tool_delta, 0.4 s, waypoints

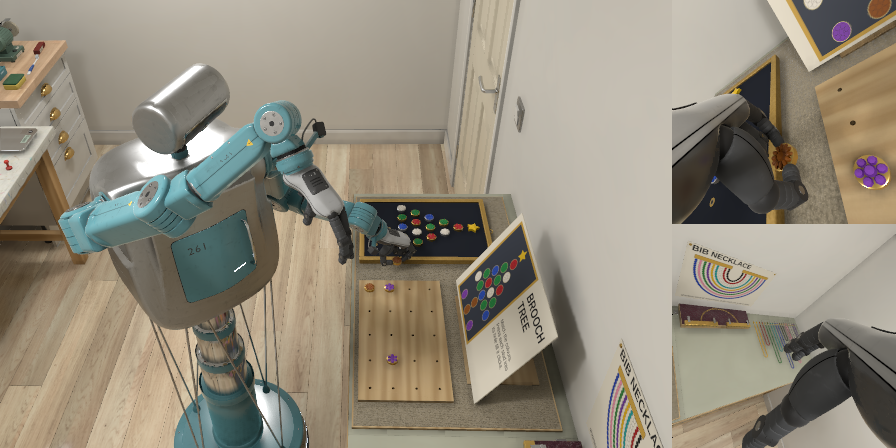R -36 766 852, 0 100 0, 61 0 -79, 96, tips 15 -12 123, 21 106 124, 4 106 125. L 145 1333 1360, 0 100 -1, -94 0 -34, 15, tips 17 -26 107, 17 -66 108, 7 -45 62. Base. Camera 1386, -2 65 76, 100 3 0

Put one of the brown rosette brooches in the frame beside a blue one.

R500500500 L361458501500500460485t499496498i501507497m500500500
